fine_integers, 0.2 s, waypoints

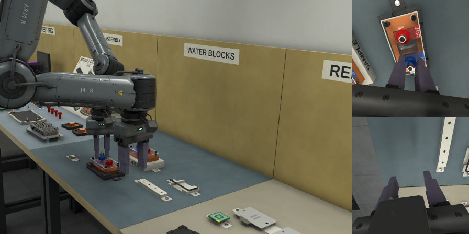R 245 -235 112, 0 0 -100, 99 14 0, 50. L 289 34 53, 0 -1 -100, -91 41 0, 21. Base. Camera -278 -1084 505, 59 76 -25, 79 -61 3
24473,-23520,11221,20552,23739,2,5046,28897,3365,5339,17091,-26303,118,2101,0,0,0

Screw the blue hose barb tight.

24449,-23544,11305,20610,23788,4,5046,28907,3294,5348,14302,-27915,96,46,-4,-23,3
